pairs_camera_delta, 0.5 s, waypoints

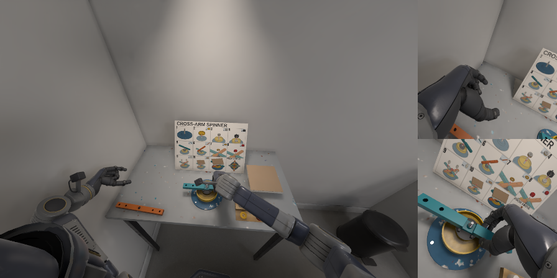R 31 239 695, -12 74 66, 6 -66 75, 19, tips 15 30 124, 24 64 125, 6 64 125, -10 43 56, -22 42 51. L -364 160 609, 65 13 74, 59 53 -61, 41, tips 15 -8 125, 15 -85 126, 6 -43 74, -10 -41 66, -21 -39 60. Base. Camera 710, 0 -76 -65

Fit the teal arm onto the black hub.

R: position x=+0 y=+3 z=+2 rotation rx=+0.0 ry=+0.0 rz=-0.1 grip=-15 thumb thumb_x=+0 thumb_y=+8 thumb_z=-2 index index_x=-1 index_y=-4 index_z=-1 middle middle_x=+0 middle_y=-4 middle_z=-1 ring ring_x=+0 ring_y=-1 ring_z=+0 little little_x=+1 little_y=-1 little_z=+1 | L: position x=+0 y=+0 z=+0 thumb thumb_x=+0 thumb_y=+0 thumb_z=+0 index index_x=+0 index_y=+0 index_z=+0 middle middle_x=+0 middle_y=+0 middle_z=+0 ring ring_x=+0 ring_y=+0 ring_z=+0 little little_x=+0 little_y=+0 little_z=+0 | base forward=+0 left=+0 turn_left=+0.0
